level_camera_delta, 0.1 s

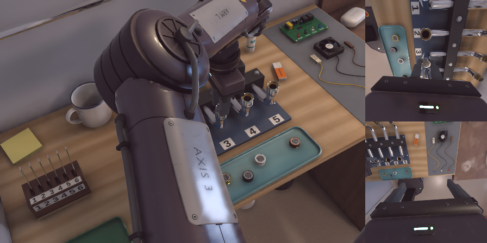R 329 396 649, 0 100 0, 88 0 47, 110. L 41 638 554, 0 100 0, -38 0 92, 23. Camera 1573, -5 78 63, 100 6 0

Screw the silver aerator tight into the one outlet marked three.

R500500500500500500500 L500500500500552500478
